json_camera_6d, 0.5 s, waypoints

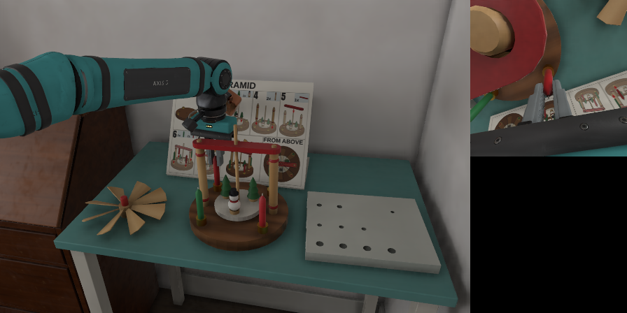R -50 9 976, 3 88 48, -92 -16 36, 14. Camera 1394, -4 -88 -48
{"arm": {"position": [-0.050, 0.009, 0.976], "rotation": [-0.394, 0.451, -0.801, -0.919, -0.160, 0.362], "gripper": 0.014}}

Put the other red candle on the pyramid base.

{"arm": {"position": [-0.050, 0.016, 0.980], "rotation": [-0.394, 0.451, -0.801, -0.918, -0.160, 0.362], "gripper": 0.000}}
